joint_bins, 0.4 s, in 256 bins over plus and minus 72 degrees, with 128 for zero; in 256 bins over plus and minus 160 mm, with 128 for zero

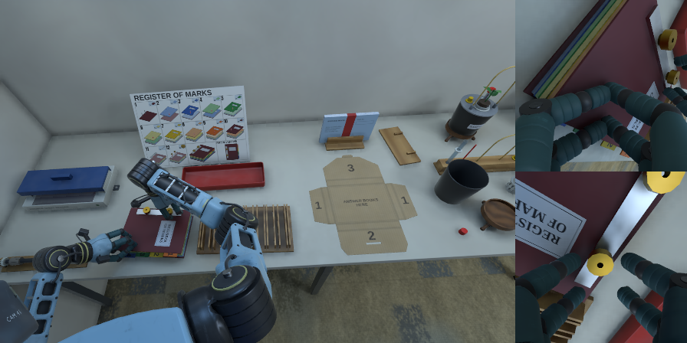R joints 44 18 -44 78 37 -104 35, 526 -158 68, 0 -9 -100, 100 1 0, 35, tips 19 -26 131, 19 26 131, -19 24 130, -19 -24 131. L joints 15 13 -27 96 -132 72 -46, 482 7 52, 21 -65 -73, 22 -70 68, 0, tips 19 8 129, 19 1 121, -19 -1 121, -19 7 130. Torso joints 738. Base. Camera -27 -234 909, 53 -24 -81, -46 -89 -3

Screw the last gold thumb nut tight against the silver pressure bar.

129 130 126 129 130 130 114 80 128 128 128 128 128 128 128 128 128 128 127 129 128 128 128 128 128 128 128 0 128 134 133 128 121 133 128 122 133 128 134 136 128 128 128 128
